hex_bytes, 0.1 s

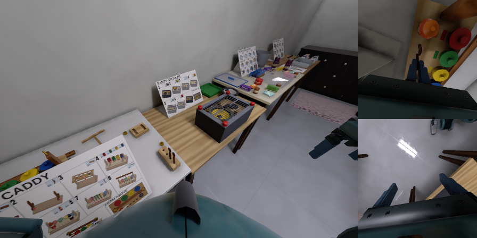R 474 323 193, 0 100 0, -100 0 4, 110. L -604 481 118, 0 100 0, -74 0 67, 6. Base. Camera 606, 0 67 74, 100 0 0

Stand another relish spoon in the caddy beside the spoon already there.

8008008008008008000007F7805821800800800FF6800800800
